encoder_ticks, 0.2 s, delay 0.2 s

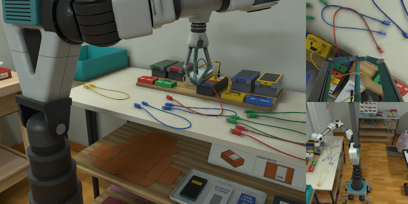R joints 110 48 -108 112 96 -80 -29, 581 -209 74, 0 0 -100, -1 100 0, 3, tips 0 -11 199, 4 4 198, -4 4 197. Torso joints 275. Base. Camera -412 -649 403, 78 51 -36, 55 -84 0
3305,2593,821,3319,3145,1133,1723,3,0,-11,199,4,4,198,-4,4,197,275,0,0,2048

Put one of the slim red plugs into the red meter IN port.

3275,2592,814,3312,3121,1158,1725,12,0,6,192,-14,-10,189,13,-7,189,275,0,0,2048
